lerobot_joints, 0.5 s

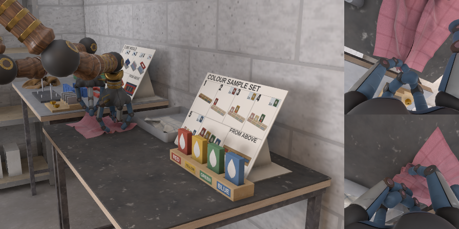R joints 14 43 -84 79 45 -78 -36, 601 118 21, 2 13 -99, -17 98 13, 0, tips 0 25 141, 37 1 180, 0 -23 98, -30 0 178. L joints -72 30 103 111 -30 -102 45, 518 298 64, 0 0 -100, -8 -100 0, 94, tips 0 139 161, 9 0 177, 0 26 113, -11 0 178. Torso joints 511. Base. Camera 374 -1431 487, 28 92 -26, 96 -30 -1
{"right_j1.pos": 14.1, "right_j2.pos": 43.0, "right_j3.pos": -84.2, "right_j4.pos": 78.9, "right_j5.pos": 45.2, "right_j6.pos": -78.3, "right_j7.pos": -36.1, "right_grip.pos": 0, "right_thumb_x.pos": 0.0, "right_thumb_y.pos": 24.7, "right_thumb_z.pos": 141.0, "right_index_x.pos": 37.4, "right_index_y.pos": 1.3, "right_index_z.pos": 179.6, "right_middle_x.pos": 0.0, "right_middle_y.pos": -23.5, "right_middle_z.pos": 97.9, "right_ring_x.pos": -30.0, "right_ring_y.pos": -0.1, "right_ring_z.pos": 178.4, "left_j1.pos": -71.6, "left_j2.pos": 30.0, "left_j3.pos": 102.7, "left_j4.pos": 111.2, "left_j5.pos": -30.0, "left_j6.pos": -102.0, "left_j7.pos": 45.3, "left_grip.pos": 48, "left_thumb_x.pos": 0.0, "left_thumb_y.pos": 139.1, "left_thumb_z.pos": 160.6, "left_index_x.pos": 9.3, "left_index_y.pos": -0.2, "left_index_z.pos": 177.2, "left_middle_x.pos": 0.0, "left_middle_y.pos": 25.6, "left_middle_z.pos": 113.2, "left_ring_x.pos": -10.7, "left_ring_y.pos": 0.4, "left_ring_z.pos": 178.4, "t1.pos": 510.5, "forward.pos": 0.0, "left.pos": 0.0, "turn_left.pos": 0.0}

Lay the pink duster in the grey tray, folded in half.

{"right_j1.pos": 13.1, "right_j2.pos": 43.3, "right_j3.pos": -83.0, "right_j4.pos": 77.2, "right_j5.pos": 47.7, "right_j6.pos": -79.0, "right_j7.pos": -37.6, "right_grip.pos": 0, "right_thumb_x.pos": 0.0, "right_thumb_y.pos": 30.7, "right_thumb_z.pos": 132.6, "right_index_x.pos": 31.6, "right_index_y.pos": 0.3, "right_index_z.pos": 178.5, "right_middle_x.pos": 0.0, "right_middle_y.pos": -23.4, "right_middle_z.pos": 105.5, "right_ring_x.pos": -30.4, "right_ring_y.pos": -0.4, "right_ring_z.pos": 178.8, "left_j1.pos": -71.8, "left_j2.pos": 30.0, "left_j3.pos": 102.9, "left_j4.pos": 111.4, "left_j5.pos": -29.9, "left_j6.pos": -102.1, "left_j7.pos": 45.2, "left_grip.pos": 48, "left_thumb_x.pos": 0.0, "left_thumb_y.pos": 138.5, "left_thumb_z.pos": 161.2, "left_index_x.pos": 3.0, "left_index_y.pos": -0.1, "left_index_z.pos": 173.8, "left_middle_x.pos": 0.0, "left_middle_y.pos": 25.7, "left_middle_z.pos": 114.0, "left_ring_x.pos": -3.3, "left_ring_y.pos": 0.4, "left_ring_z.pos": 174.4, "t1.pos": 510.6, "forward.pos": 0.1, "left.pos": 0.0, "turn_left.pos": 0.0}
